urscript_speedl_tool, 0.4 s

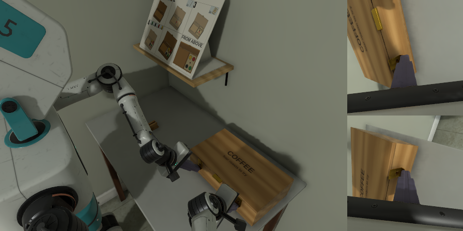R 163 752 402, 46 78 43, -57 63 -53, 0. L 47 752 565, 57 77 31, -67 64 -37, 0. Base. Camera 818, -4 64 77, 100 5 0

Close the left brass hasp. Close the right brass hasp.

speedl(in_tool([-0.002, 0.002, -0.063, -0.03, 0.00, 0.00]), a=5) # right
rq_move(255) # right
speedl(in_tool([-0.001, 0.003, -0.064, -0.03, 0.00, 0.02]), a=5) # left
rq_move(255) # left
set_base([0.000, 0.000, 0.000])
